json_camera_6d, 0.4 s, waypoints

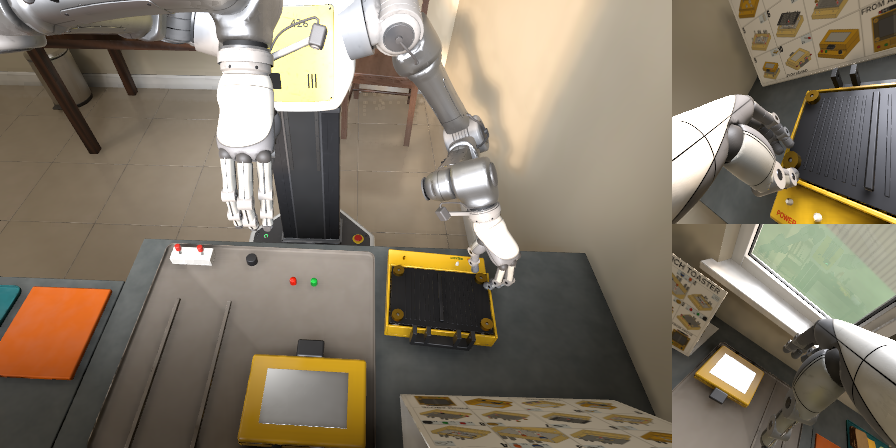R -94 -51 553, 0 64 77, -4 77 -64, 104, tips 9 -10 133, 25 112 135, 7 113 135, -11 113 131. L 328 114 895, 0 64 77, -60 -62 51, 27, tips 15 -29 134, 26 -72 135, 7 -72 135, -10 -44 71. Base. Camera 836, 0 -64 -77
{"right": {"position": [-0.094, -0.051, 0.553], "rotation": [0.999, 0.032, -0.028, -0.042, 0.771, -0.635], "gripper": 0.104, "thumb": [0.009, -0.010, 0.133], "index": [0.025, 0.112, 0.135], "middle": [0.007, 0.113, 0.135], "ring": [-0.011, 0.113, 0.131]}, "left": {"position": [0.328, 0.114, 0.895], "rotation": [-0.797, 0.464, -0.387, -0.604, -0.616, 0.506], "gripper": 0.027, "thumb": [0.015, -0.029, 0.134], "index": [0.026, -0.072, 0.135], "middle": [0.007, -0.072, 0.135], "ring": [-0.010, -0.044, 0.071]}, "base": [0.000, 0.000, 0.000]}

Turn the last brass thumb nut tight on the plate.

{"right": {"position": [-0.094, -0.051, 0.553], "rotation": [0.999, 0.031, -0.029, -0.042, 0.771, -0.636], "gripper": 0.104, "thumb": [0.009, -0.010, 0.133], "index": [0.025, 0.112, 0.135], "middle": [0.007, 0.113, 0.135], "ring": [-0.011, 0.113, 0.131]}, "left": {"position": [0.328, 0.118, 0.900], "rotation": [-0.669, 0.575, -0.471, -0.743, -0.513, 0.429], "gripper": 0.018, "thumb": [0.015, -0.030, 0.134], "index": [0.026, -0.063, 0.136], "middle": [0.007, -0.065, 0.135], "ring": [-0.010, -0.044, 0.071]}, "base": [0.000, 0.000, 0.000]}
